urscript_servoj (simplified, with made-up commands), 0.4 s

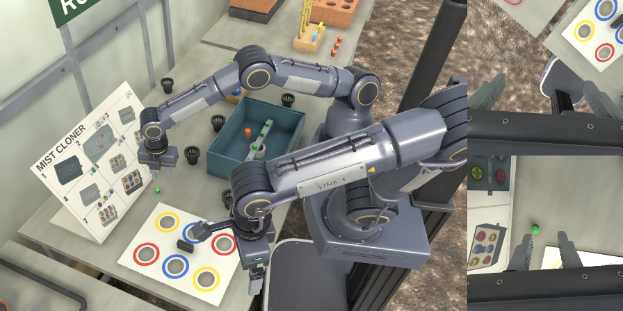R joints -27 79 -22 47 3 62 110, 618 6 77, -1 0 -100, -100 1 1, 35. L joints 4 -4 -19 106 -21 71 4, 320 401 325, 0 0 -100, 35 -94 0, 110. Torso joints 583. Base. Camera 312 792 1025, 7 -69 -72, -99 -13 3
right: servoj([-0.4668, 1.3747, -0.3864, 0.8277, 0.0571, 1.0892, 1.9138])
right: rq_move(174)
left: servoj([0.0624, -0.0759, -0.3274, 1.8577, -0.3675, 1.2344, 0.0646])
left: rq_move(0)
set_torso([0.583])
set_base([0.000, 0.000, 0.0000])

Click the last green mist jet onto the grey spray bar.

right: servoj([-0.4234, 1.4861, -0.3839, 0.6544, 0.0597, 1.1335, 1.9163])
left: servoj([0.0627, -0.0762, -0.3279, 1.8587, -0.3672, 1.2341, 0.0638])
set_base([0.000, 0.000, 0.0002])
